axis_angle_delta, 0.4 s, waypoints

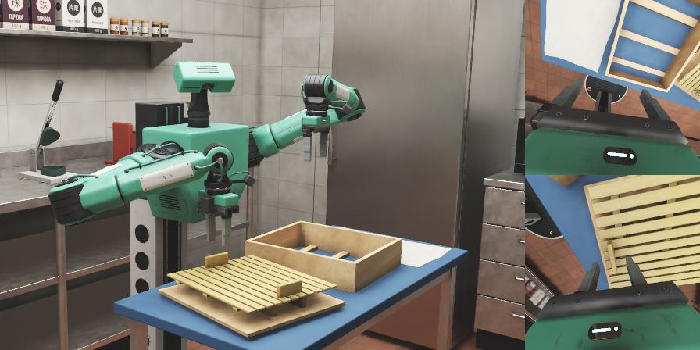R 445 -406 129, 1 1 -100, 97 -26 1, 50. L 466 54 298, 0 0 -100, 10 -100 0, 110. Base. Camera 1431 -1716 578, -54 82 -17, 83 55 2

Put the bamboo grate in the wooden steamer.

right position: -0.1 0.0 -0.7; rotation: -0.73 0.68 0.04 1.2
left position: -2.0 7.8 2.2; rotation: 0.11 -0.01 0.99 3.9
base: 0.0 0.0 0.0
